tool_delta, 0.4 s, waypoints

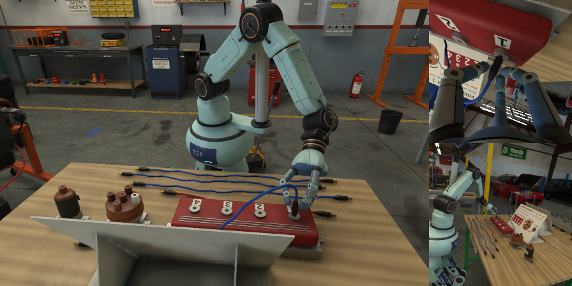R 224 440 530, -34 63 -70, 89 -3 -46, 19, tips 0 -32 147, 9 5 147, -9 5 147. Base. Camera 555, 0 44 90, 100 1 0

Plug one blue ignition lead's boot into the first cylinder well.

R489500496500508496501t500499500i500500500m500500500 B500500500
